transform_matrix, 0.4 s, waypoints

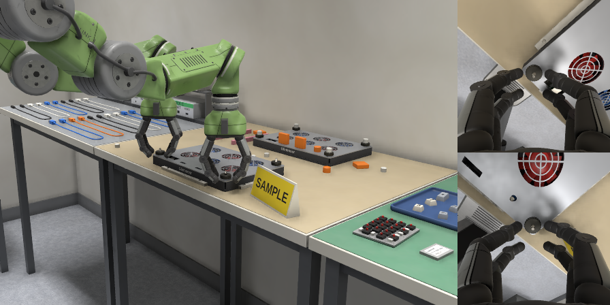R 447 -146 41, -1 -3 -100, 72 -69 2, 32, tips 18 -24 147, 18 23 147, -18 23 146, -18 -23 146. L 452 123 41, -3 0 -100, 72 -69 -2, 31, tips 18 23 147, 18 -24 146, -18 -24 147, -18 23 147. Base. Camera -273 -943 382, 65 71 -26, 74 -67 1
right matrix: 0.694 0.720 -0.006 0.447 0.720 -0.694 -0.032 -0.146 -0.027 0.017 -0.999 0.041; gripper: 0.032; thumb: 0.018 -0.024 0.147; index: 0.018 0.023 0.147; middle: -0.018 0.023 0.146; ring: -0.018 -0.023 0.146
left matrix: 0.692 0.721 -0.029 0.452 0.721 -0.693 -0.004 0.123 -0.023 -0.018 -1.000 0.041; gripper: 0.031; thumb: 0.018 0.023 0.147; index: 0.018 -0.024 0.146; middle: -0.018 -0.024 0.147; ring: -0.018 0.023 0.147
base: 0.000 0.000 0.000

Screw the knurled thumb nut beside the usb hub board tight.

right matrix: 0.694 0.720 -0.007 0.447 0.719 -0.694 -0.032 -0.144 -0.028 0.018 -0.999 0.040; gripper: 0.024; thumb: 0.018 -0.023 0.147; index: 0.018 0.015 0.147; middle: -0.018 0.015 0.147; ring: -0.018 -0.016 0.146
left matrix: 0.693 0.721 -0.031 0.451 0.721 -0.693 -0.004 0.123 -0.024 -0.019 -1.000 0.041; gripper: 0.016; thumb: 0.018 0.015 0.147; index: 0.018 -0.016 0.146; middle: -0.018 -0.016 0.147; ring: -0.018 0.015 0.147
